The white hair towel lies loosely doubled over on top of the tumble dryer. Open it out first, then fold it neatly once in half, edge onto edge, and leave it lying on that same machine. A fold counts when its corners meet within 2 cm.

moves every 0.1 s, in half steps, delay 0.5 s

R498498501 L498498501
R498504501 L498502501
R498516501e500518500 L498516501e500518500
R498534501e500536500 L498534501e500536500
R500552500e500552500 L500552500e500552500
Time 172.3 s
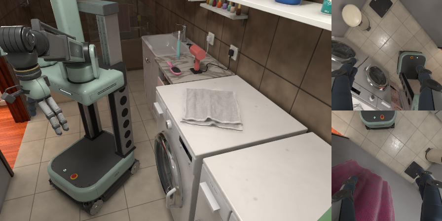C534 R291617405500600500583500444126t500425646i512574647m488574647e296561429 L410599393500600500417500556126t500575645i512426647m488426647e407548415

R500558500e500558500 L500556500e500558500
R500558500e500558500 L500556500e500558500
R498556501e500558500 L498556501e500558500
R498554501e500556500 L498554501e500556500
R498550501e500552500 L498550501e500552500
R498546501e500548500 L498544501e500546500
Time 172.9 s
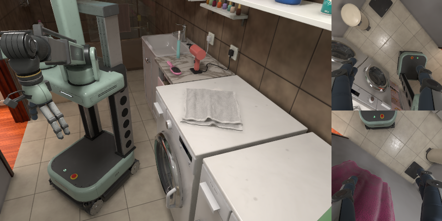C534 R291622405500600500583500444126t500425646i512574647m488574647e296566429 L410604393500600500417500556126t500575645i512426647m488426647e407553416

R498534501e500536500 L498532501e500536500
Re500522500 L498518501e500522500
hold
hold
hold
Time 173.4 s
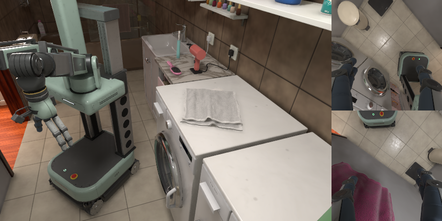C534 R291635405500600500583500444126t500425646i512574647m488574647e296579429 L410617392500600500417500556126t500575645i512426647m488426647e407565416

hold
L513498507499496498500t500492500i500509500m500509500
L530498515497490500500t500488500i500512500m500512500
L554496527496480498500t500488500i500512500m500512500
L574496536493472498500t500491499i500511499m500511499
